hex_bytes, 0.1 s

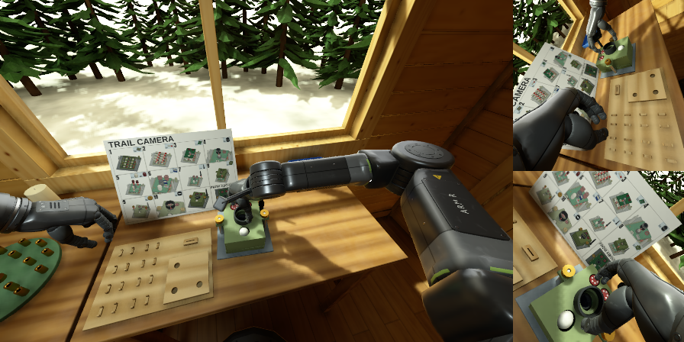R -44 452 344, 1 100 -1, -56 1 83, 70, tips 16 1 124, 24 86 125, 6 86 126, -10 40 66, -21 39 60. L -361 390 208, 0 100 0, -73 0 -68, 13, tips 15 -33 125, 24 -61 126, 7 -61 126, -10 -41 66, -22 -39 59. Base. Camera 562, 1 65 76, 100 -1 0

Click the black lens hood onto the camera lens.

7FC7FD7FC7DE8067FE51A7F7810809800800800800800800800800800800800800800800800800800800DF6800800800800800800800800800800800800800800800800800800
